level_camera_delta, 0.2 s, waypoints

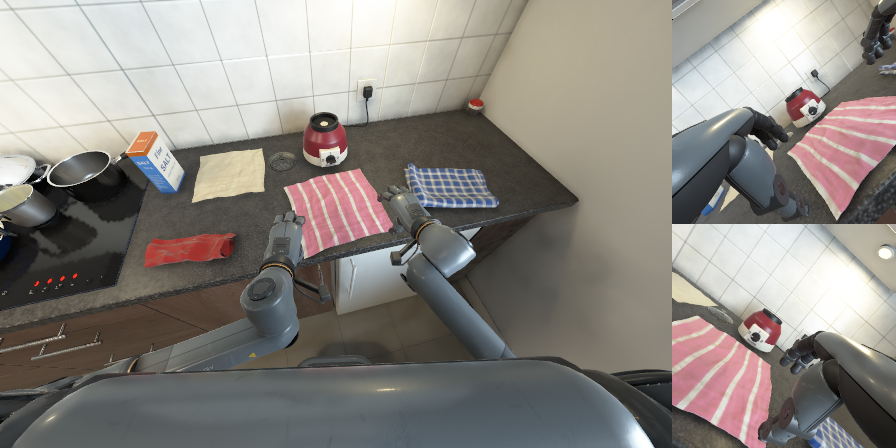R 143 493 378, -14 87 48, -22 -50 84, 75, tips 17 1 124, 28 92 125, 6 93 125, -17 92 121. L -95 488 294, -1 86 51, 2 51 -86, 75, tips 17 -1 124, 28 -93 125, 6 -93 125, -17 -93 121. Base. Head -2 55. Camera 1511, 0 82 57, 100 0 0

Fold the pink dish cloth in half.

R499500500500500500501t500500500i500500500m500500500r499500500 L500500501500500500501t500500500i500500500m500500500r500500500 B502500478
